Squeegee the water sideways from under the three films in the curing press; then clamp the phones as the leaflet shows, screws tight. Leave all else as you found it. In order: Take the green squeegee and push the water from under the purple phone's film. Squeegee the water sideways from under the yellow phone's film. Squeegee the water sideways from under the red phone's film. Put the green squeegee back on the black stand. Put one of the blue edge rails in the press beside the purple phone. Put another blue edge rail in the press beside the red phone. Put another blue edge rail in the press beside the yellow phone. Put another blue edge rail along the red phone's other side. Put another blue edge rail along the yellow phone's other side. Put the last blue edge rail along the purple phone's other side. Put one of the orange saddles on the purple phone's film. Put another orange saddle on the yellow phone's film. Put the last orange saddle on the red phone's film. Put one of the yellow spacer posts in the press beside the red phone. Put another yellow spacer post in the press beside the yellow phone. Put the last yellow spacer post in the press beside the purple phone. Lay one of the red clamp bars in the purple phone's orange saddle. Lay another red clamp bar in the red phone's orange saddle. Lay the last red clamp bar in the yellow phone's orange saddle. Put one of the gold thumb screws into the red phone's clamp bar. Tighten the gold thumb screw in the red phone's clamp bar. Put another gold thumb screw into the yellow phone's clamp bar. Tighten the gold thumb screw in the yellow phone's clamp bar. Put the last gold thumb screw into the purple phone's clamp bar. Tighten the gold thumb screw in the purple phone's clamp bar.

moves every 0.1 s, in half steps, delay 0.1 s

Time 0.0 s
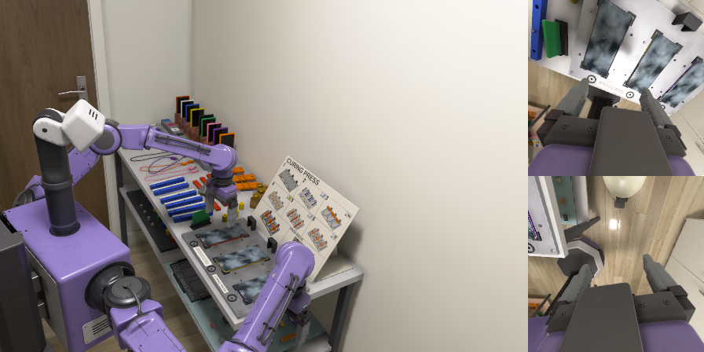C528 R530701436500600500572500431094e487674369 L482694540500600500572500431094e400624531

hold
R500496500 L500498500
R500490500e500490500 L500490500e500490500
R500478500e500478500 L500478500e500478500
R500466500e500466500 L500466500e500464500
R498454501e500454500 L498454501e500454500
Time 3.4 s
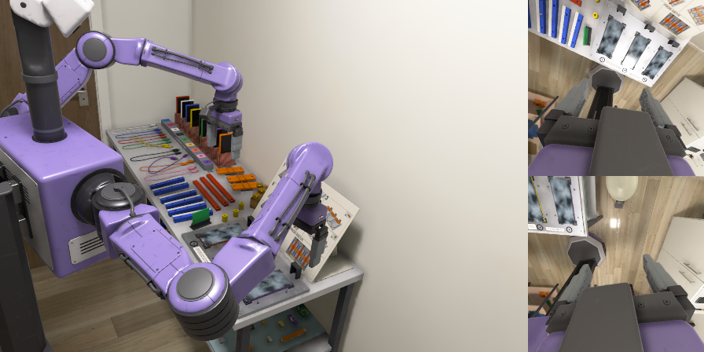C528 R530641436500600500572500431094e487613369 L482633540500600500572500431094e400564531

hold
hold
B500500502
B500500507
B500500515
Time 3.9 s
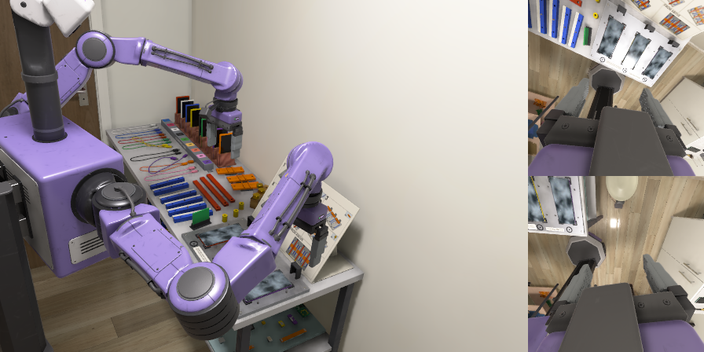C528 R530641437500600500572500431094e488613370 L482633540500600500572500431094e399564531

B500500523
B500500531
L497500504 B500500538
R499498503 B500500545
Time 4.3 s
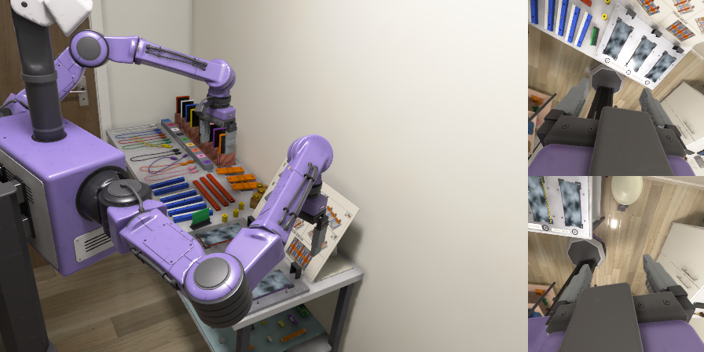C528 R531641449500600500578500437094e495613379 L474633548500600500578500437094e393564532

R499498503 B500500552
B500500558
B500500564
R499500503 B500500569
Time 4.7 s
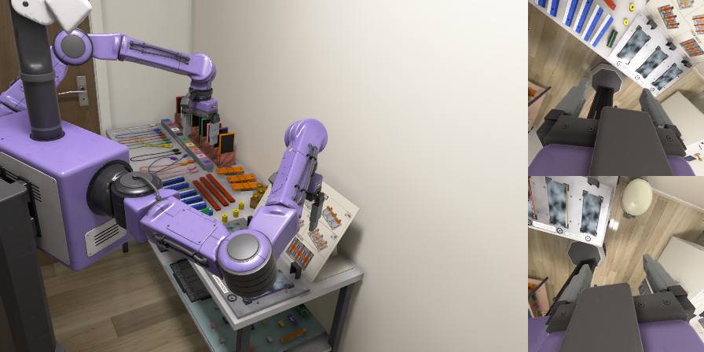C528 R530641473500600500587500451094e506613398 L458633562500600500587500451094e380564532

B500500574
L496498502 B500500577
R498498501 B500500581
B500500584
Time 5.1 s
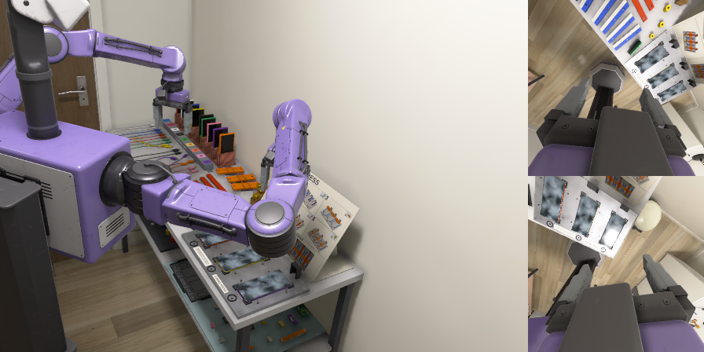C528 R523641505500600500596500471094e516613426 L432633576500600500596500471094e363564529

L497500499 B500500586
B500500587
B500500587
B500500587
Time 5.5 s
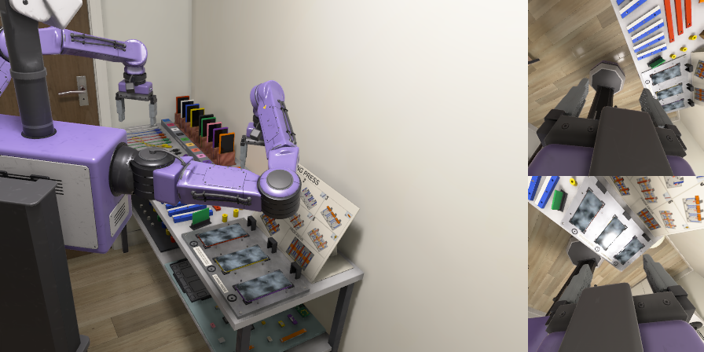C528 R506641538500600500600500496094e519613460 L400633584500600500600500496094e345564522

R497500499 B500500586
B500500585
B500500583
B500500580
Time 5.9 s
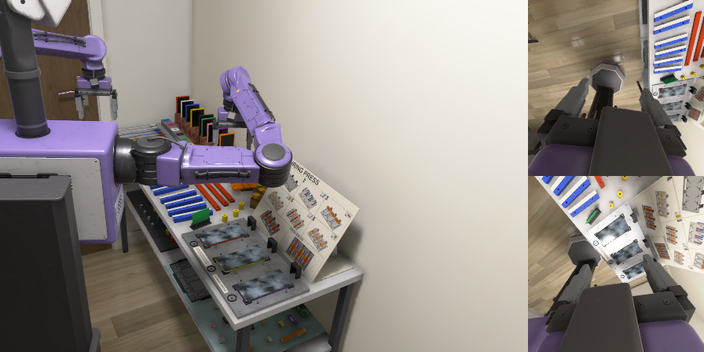C528 R481641565500600500598500521094e513613493 L368633584500600500598500521094e330564510

B500500575
B500500571
R502498499 B500500566
B500500560
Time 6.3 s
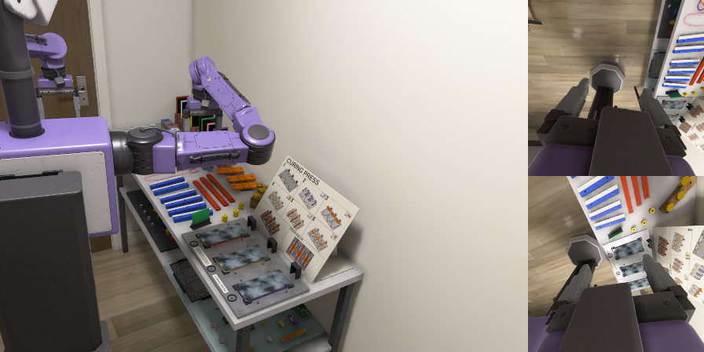C528 R456641583500600500591500541094e503613519 L342633577500600500591500541094e320564497

B500500554
R502500499 L502498499 B500500547
L503498501 B500500541
R504500498 B500500533
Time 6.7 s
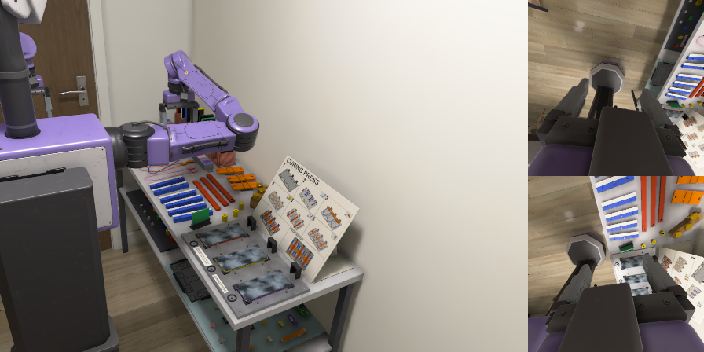C528 R437641592500600500585500553094e492613535 L325633570500600500585500553094e315564488

L503500501 B500500526
B500500518
R504500498 L503500501 B500500510
B503500500
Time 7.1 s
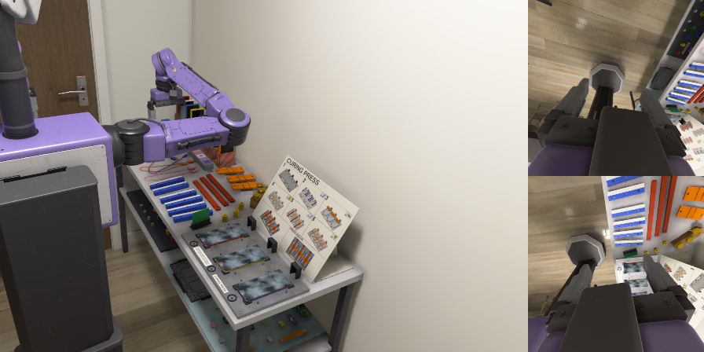C528 R430641595500600500581500558094e488613541 L318633567500600500581500558094e313564484

B512500484
B526499466
R500502504 L501504506 B540498448
L499506512 B549497439
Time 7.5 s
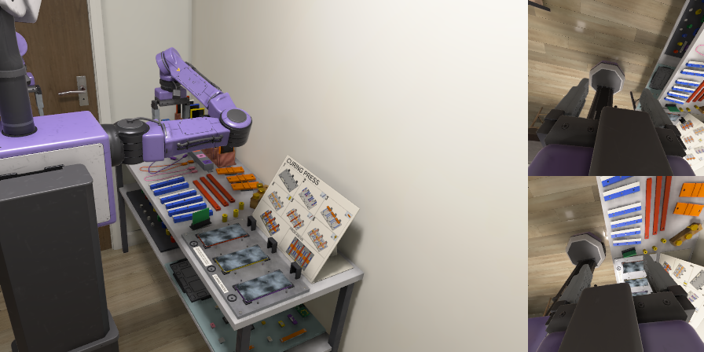C528 R437640597500600501586500551094e490613539 L324632578500600501586500551094e311564498

B553497435
R502502504 B550497438
B543498446
B532499460
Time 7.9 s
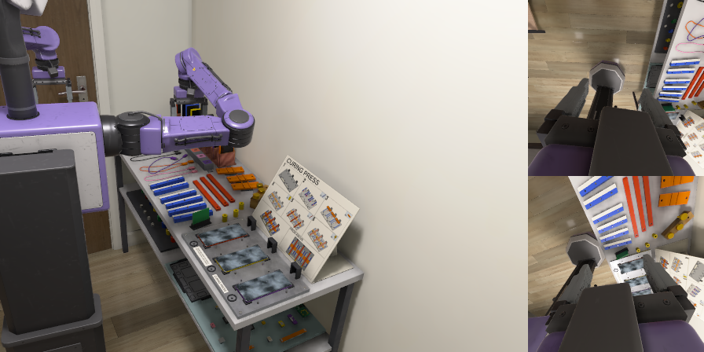C528 R449641605500600500593500536094e492613537 L335634605500600500593500536094e309564522

B517499479
R497496495
R495496494 L496496491
hold
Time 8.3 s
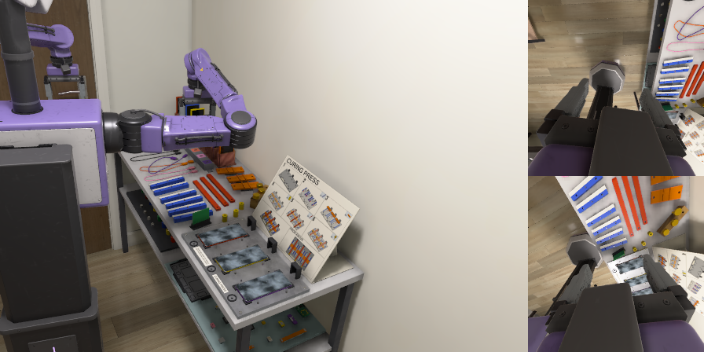C528 R454641605500600500595500531094e493613536 L340633612500600500595500531094e309564534

hold
hold
hold
hold
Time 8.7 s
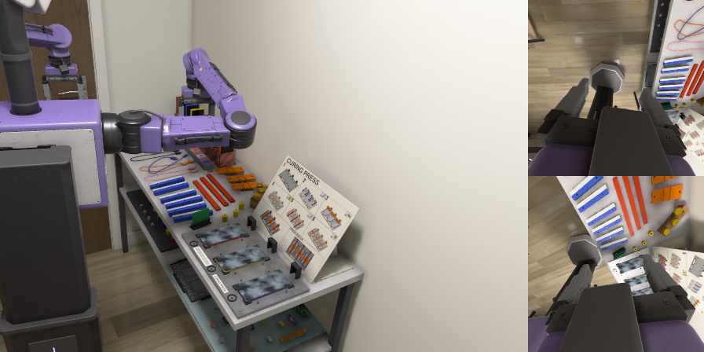C528 R454641606500600500595500531094e493613536 L339633612500600500595500531094e309564534

hold
hold
hold
hold
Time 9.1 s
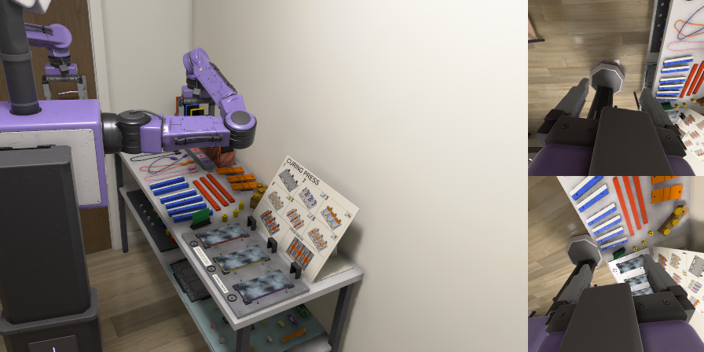C528 R454641605500600500595500531094e493613536 L339633611500600500595500531094e309564534

hold
hold
R496504500500496500500
R491510504499488498500
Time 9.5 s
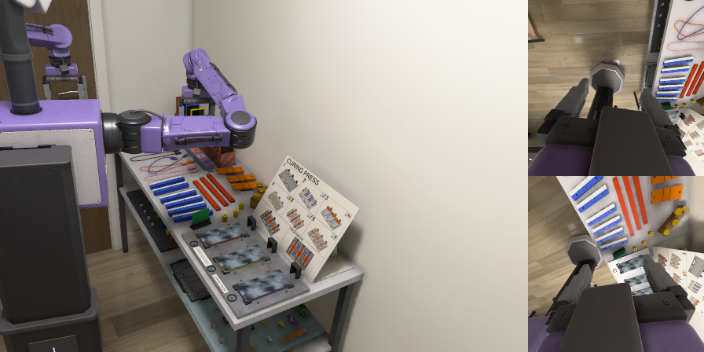C528 R454641605500600500595500531094e493613536 L339633611500600500595500531094e309564534

R484520508498478496500
R477530513497466495500
R468542518497454493500
R460550519496444491500
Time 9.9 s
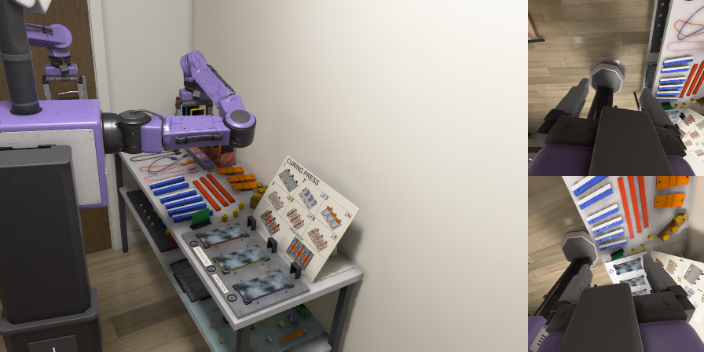C528 R451645607503600499589498546094e492613540 L339633611500600500595500531094e309564534

R454558520494434487500
R448564521493422486500
R441572520492412484500
R435578518491402482500
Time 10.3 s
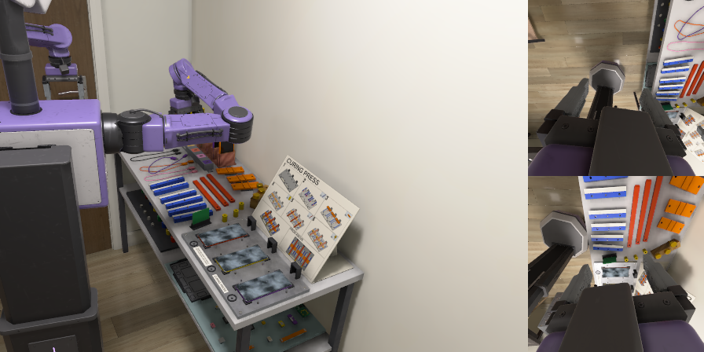C528 R443655610511599498564495577094e490614548 L339633611500600500595500531094e309564534

R434584514490392478500e468498567 Le500500500
R435588512486382476500e463492567
R437588508484374472500e458482569
R444592503479364466500e451474573
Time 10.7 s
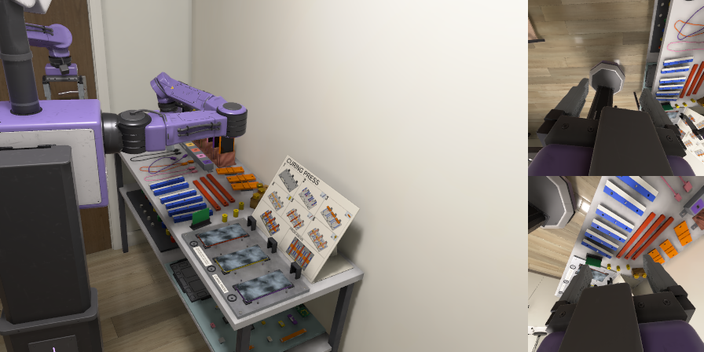C528 R433668613523597501508497600094e484613559 L339633611500600500595500531094e309564534

R454592498475360463500e450466567
R468590493471358459500e447460564
R485586492466356452500e441454562
R505580491460356446500e439448557
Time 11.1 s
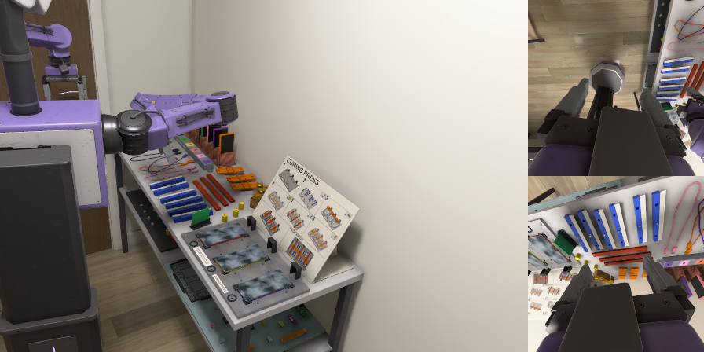C528 R426682612540591512438517576094e476608569 L339633611500600500595500531094e309564534

R527572491455356440500e436442551
R548562494449358436500e432436542
R567550501444360431500e432428533
R573542509443360434500e434422523
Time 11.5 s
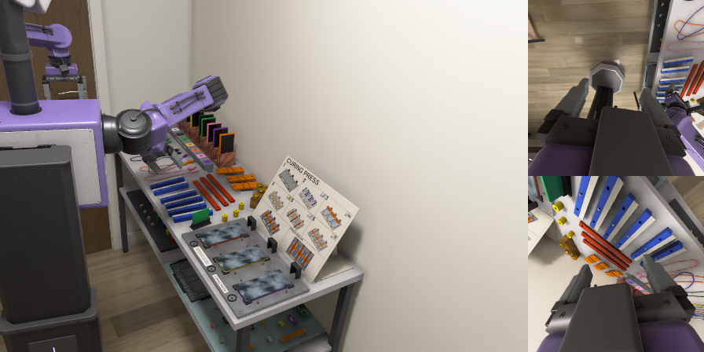C528 R432693612554580527417555505094e465598577 L339633611500600500595500531094e309564534

R563536520445362447500e436418511
R543534519447370464500e446420499
R524532513449382478500e455426491
R513528500450394489500e463430484
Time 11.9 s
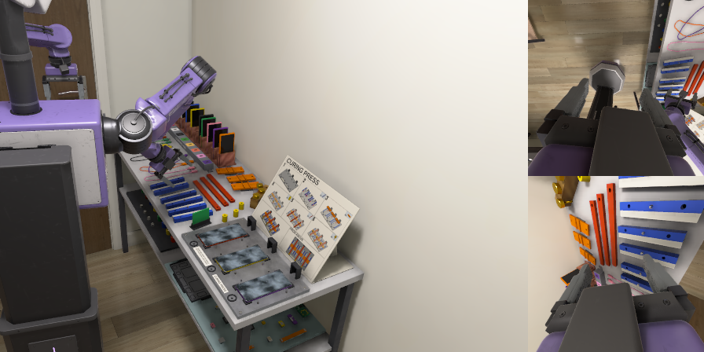C528 R440699615547577543455563437094e456586578 L339633611500600500595500531094e309564534

R514524487453404494500e466434481
R516516474453412499500e468436475
R524510462455418500500e471438472
R529500450456424501500e471440467
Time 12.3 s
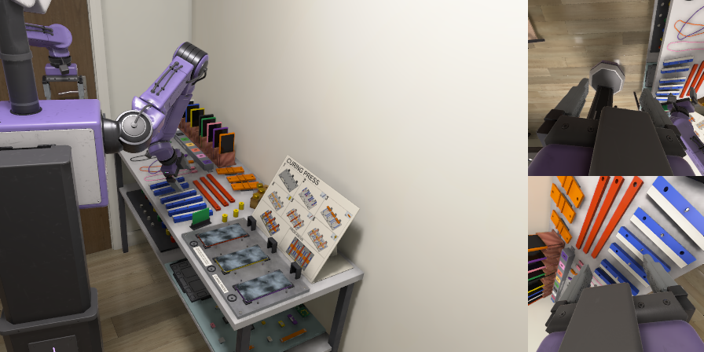C528 R442702612528587541497543410094e451575575 L339633611500600500595500531094e309564534

R537494440456430501500e473444467
R546488429457438503500e472446465
R552482419459444502500e473450467
R555476411462450503500
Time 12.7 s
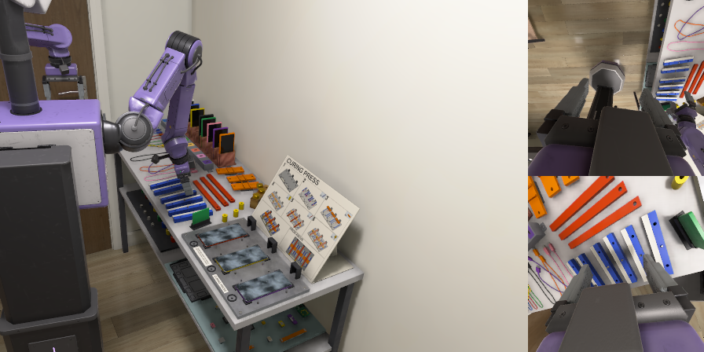C528 R449701602514595527530522407094e447567569 L339633611500600500595500531094e309564534

R553472408464456504500
R549470409468462507500
R542468413470468508500
R535470421475474508500
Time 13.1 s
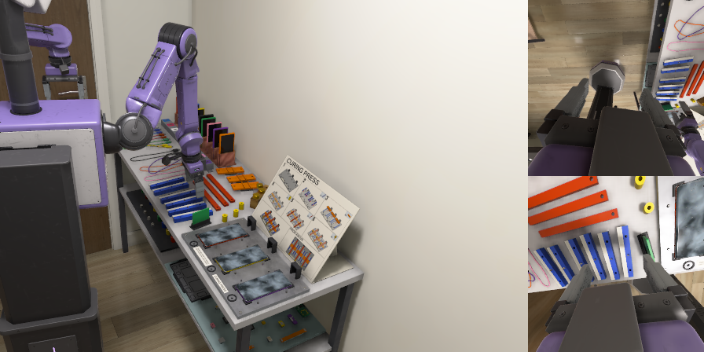C528 R457696588507599512550507414094e444560564 L339633611500600500595500531094e309564534

R528472431479480508500
R521474443484484508500e481482483
R516478455486488507500e481486489
R509484469489492505500
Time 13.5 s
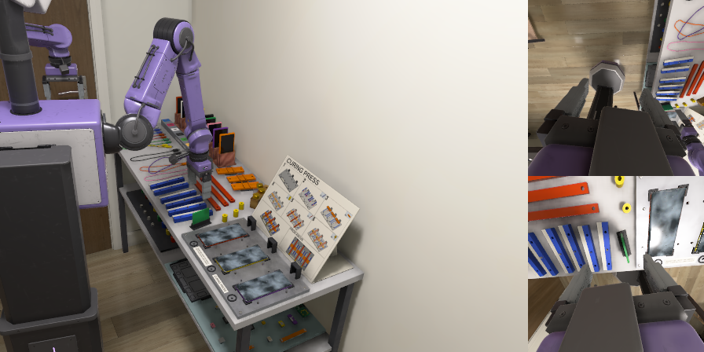C528 R461692578501600503559502419094e442557560 L339633611500600500595500531094e309564534

R504490480
R501496488496498502500
hold
hold
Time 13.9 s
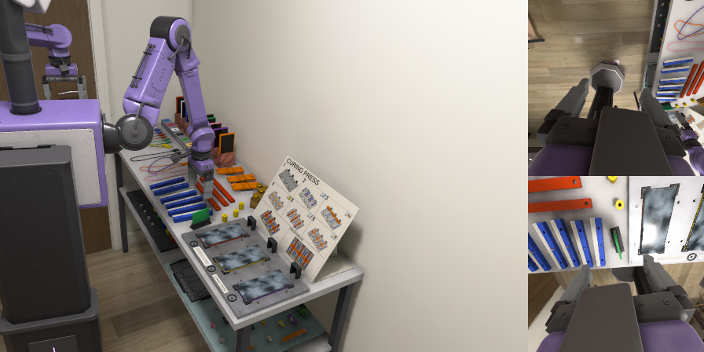C528 R461691575500600500560500420094e441556559 L339633611500600500595500531094e309564534

hold
R502524499500498500460
R504550498500494500460
R507582497500490500460
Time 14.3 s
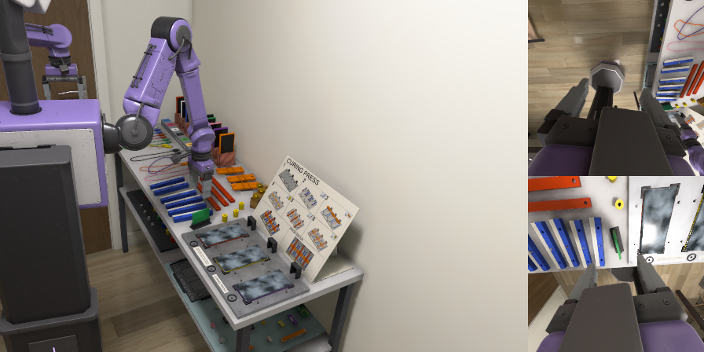C528 R462694575500600500561500421054e444558561 L339633611500600500595500531094e309564534

R510598497500488500472
R509598496499490498500
R505586497
R501572497
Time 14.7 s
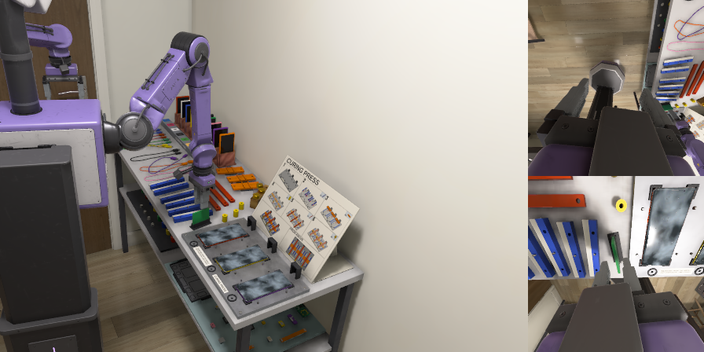C528 R463709574500600499566499425026e455570568 L340633611500600500595500531094e309564534

R499560498502500499500
R497540499
R500522500
hold
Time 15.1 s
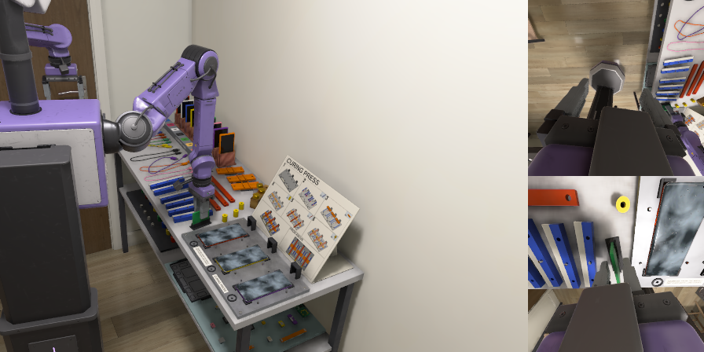C528 R463716574500600500566500425026e461578570 L339633611500600500595500531094e309564534

hold
hold
R497498499500500500474
hold
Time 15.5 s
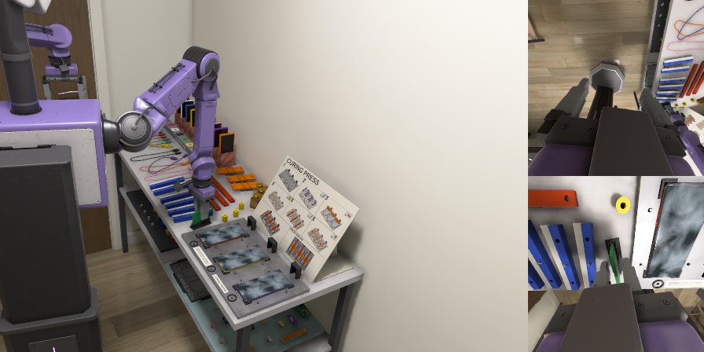C528 R463717574500600500566500425017e461578570 L339633611500600500595500531094e309564534

R500500500
hold
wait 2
R500478500
R503456496
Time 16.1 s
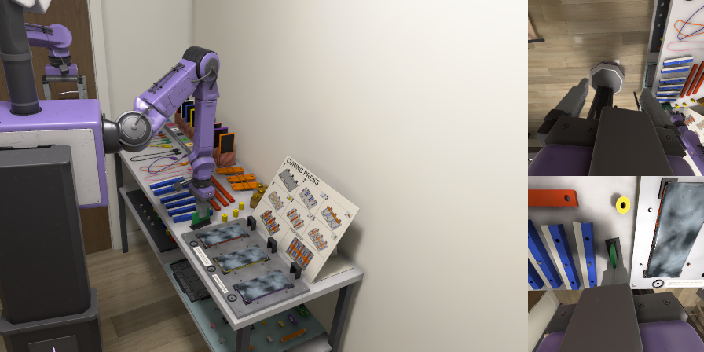C528 R463717574500600500566500425004e461577570 L339633611500600500595500531094e309564534

R514436484
R532430465
R561444437500502500500
R582464413500506500500
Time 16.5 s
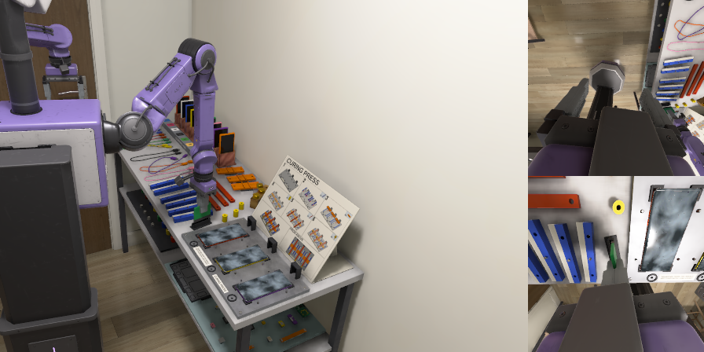C528 R466707572500600500566500425004e459568563 L339633612500600500595500531094e309564534

R592484402500508500500
R591496400498508501500
R585500405e544504441
R580500412497504499500e529508464
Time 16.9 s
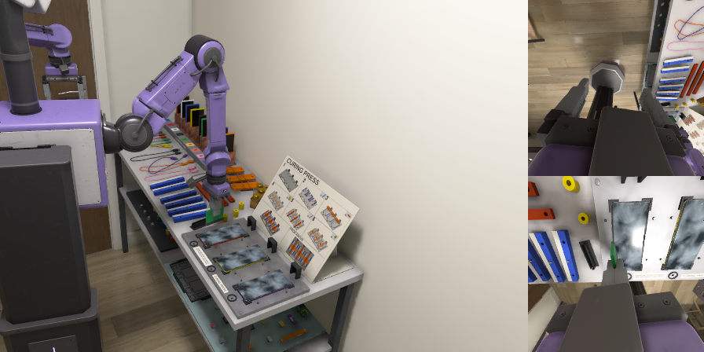C528 R480704557500600501563501422004e468566549 L340633611500600500595500531094e309564534

R573498418499504498500e519510484
R578498418499506498500e516514492
R589498408499506498500e522520496
R600500396500506500500e528532502
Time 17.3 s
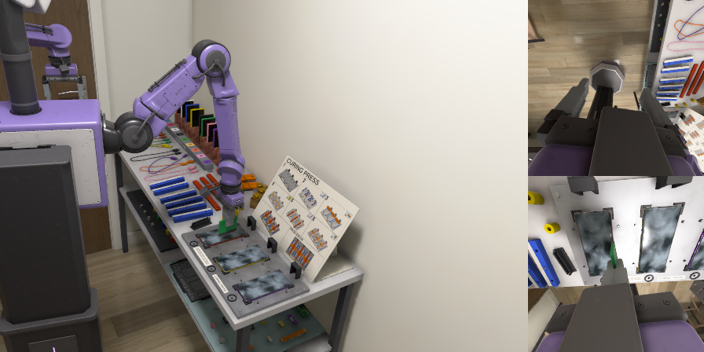C528 R492704544500600500561500420004e472568547 L339633611500600500595500531094e309564534

R609498387500506500500e532546516
R612500383499506498500e535564530
R612498383499506498500e538580537
R609498387501508497500e540594536
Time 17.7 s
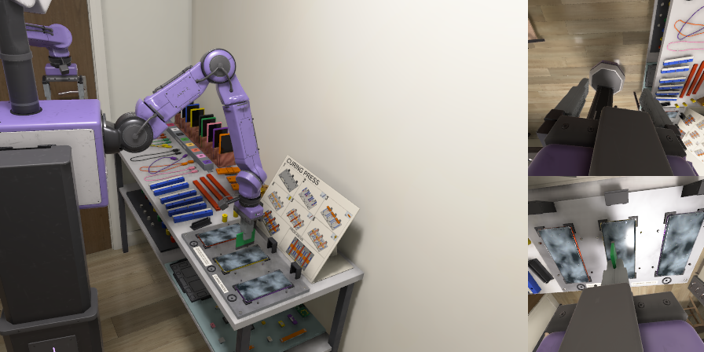C528 R508704526499600500558500418004e477577550 L339633611500600500595500531094e309564534

R605496391501508497500e543602524
R594496401e542592504
R577496420499504498500
R554498442
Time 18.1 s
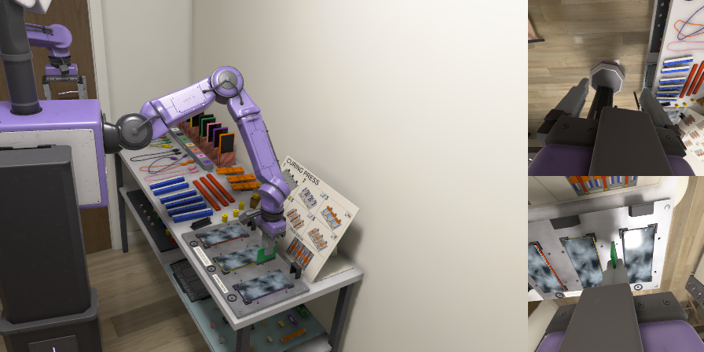C528 R525704509500600500555500416004e483592552 L339633611500600500595500531094e309564534

R530498465
hold
hold
hold
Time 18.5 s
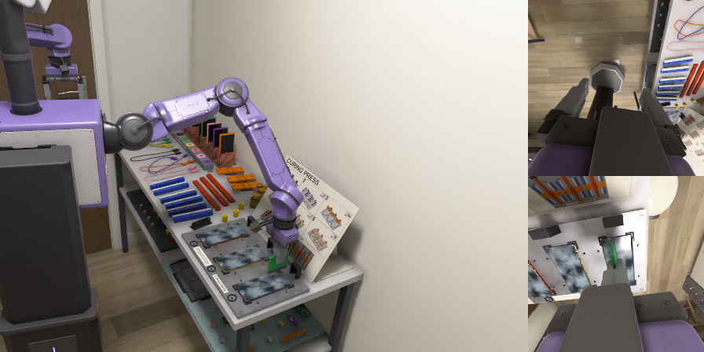C528 R530704504500600500554500416004e485595551 L339633611500600500595500531094e309564534

R500500500
hold
R500508500500502500500
R498522501500504500500e506520499
R498538501502506499500e509532500
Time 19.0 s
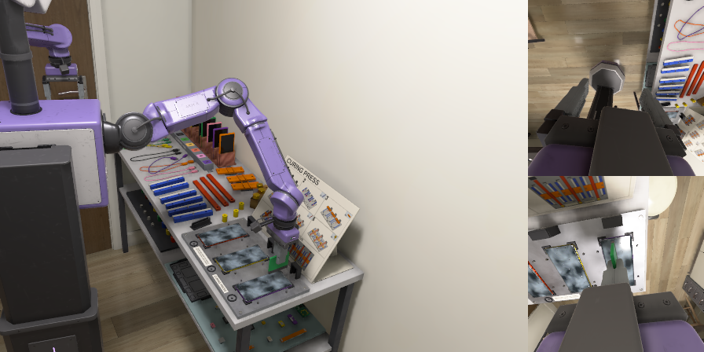C528 R530704504500600500554500416004e486596551 L339633611500600500595500531094e309564534

R497542499
R500540500
R499534498500502500500
R498528501
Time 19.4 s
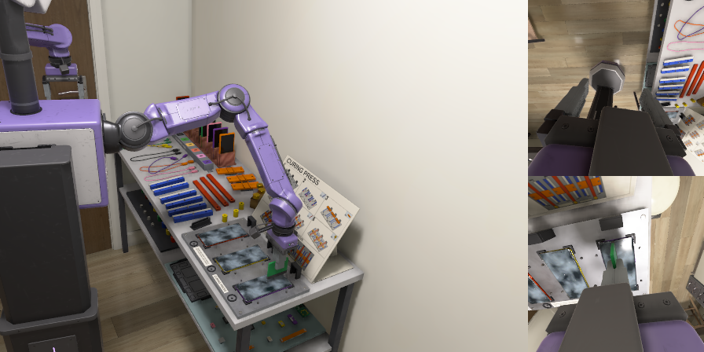C528 R530711504500600500552500414004e487601550 L339633611500600500595500531094e309564534

hold
R500508500
hold
hold
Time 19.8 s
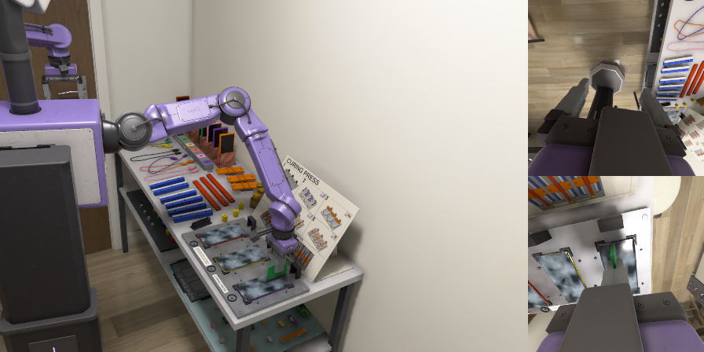C528 R529712504500600500551500414004e488601550 L339633611500600500595500531094e309564534

R509508487
R517508472
R525508459
R528508453
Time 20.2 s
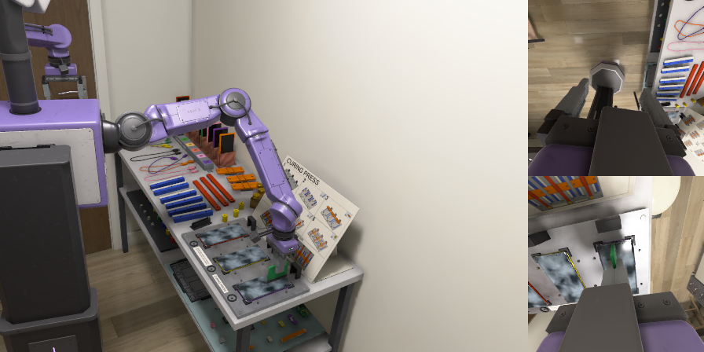C528 R531712502500600500551500414004e489604548 L339633611500600500595500531094e309564534

R528506453
R527504456
R520496468
R510488484
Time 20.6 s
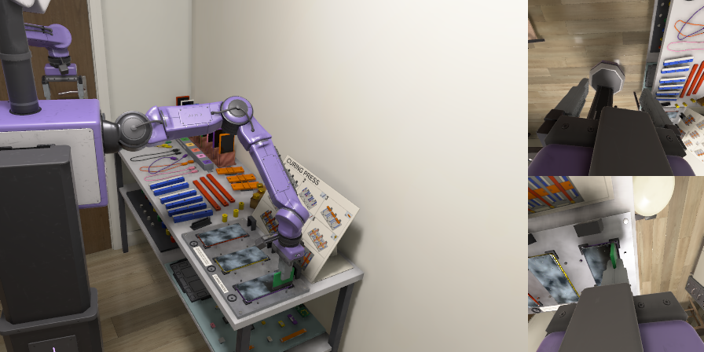C528 R535712495500600500551500414004e490609545 L339633611500600500595500531094e309564534

R491490513
R475494541
R467506552
R468514549
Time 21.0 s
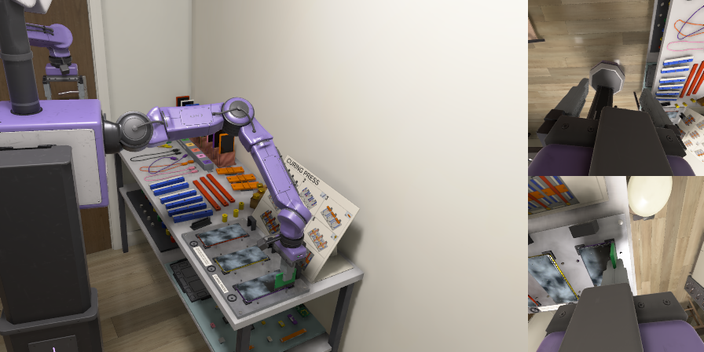C528 R534711497501600500551500414004e489605548 L340633611500600500595500531094e309564534

R473514544
R474510544
R473508544501500502500
R472508547
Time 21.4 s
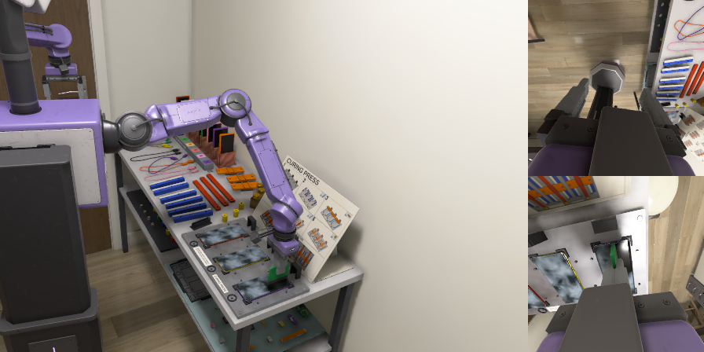C528 R530712504501600499551499414004e487601551 L339633611500600500595500531094e309563534

R471506550
R468504544
R460496522
R452488492
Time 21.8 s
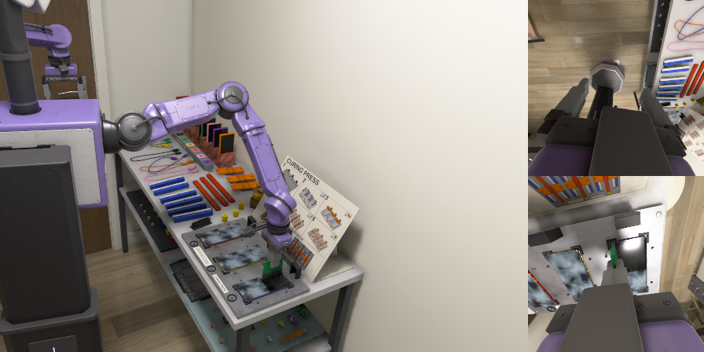C528 R525712511500600500551499414004e485597553 L339633611500600500595500531094e309564534

R454490451
R467494423
R484508421
R503516434
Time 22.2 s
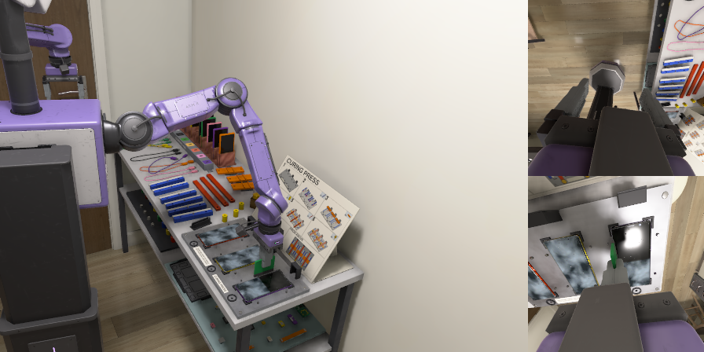C528 R519711504500600500551500414004e486597552 L339633611500600500595500531094e309564534

R518516449
R525510455
R525508455
R528508453
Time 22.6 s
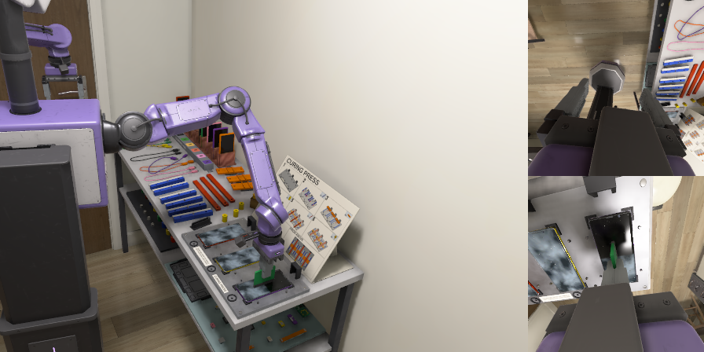C528 R521712495500600500551500414004e488603548 L339633611500600500595500531094e309564534

R530506452
R527504456
R520496468
R509488487
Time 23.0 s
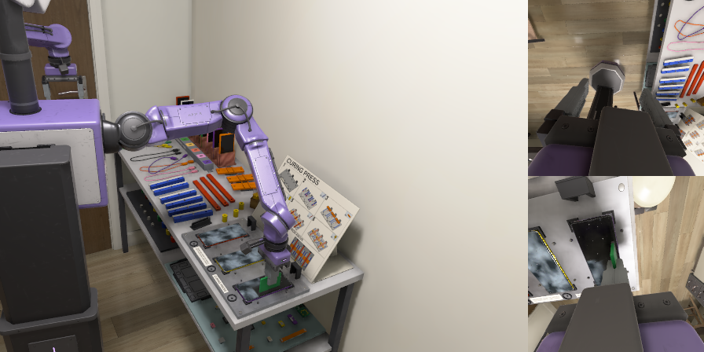C528 R525712488500600500551501414004e490608545 L339633611500600500595500531094e309564534

R492490515
R475494541
R469506551
R472514547
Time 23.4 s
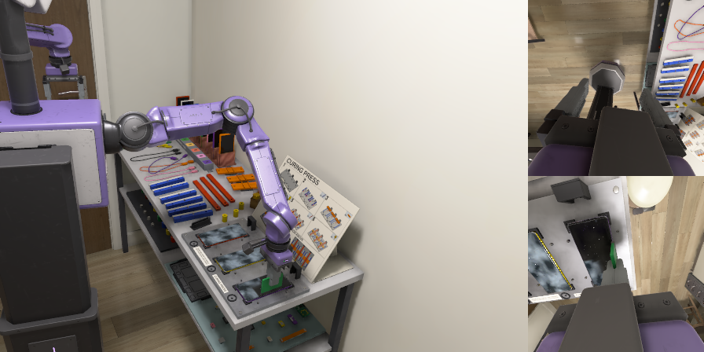C528 R524711490500600500551500414004e489604548 L340633611500600500595500531094e309564534

R482514531
R490510516
hold
hold
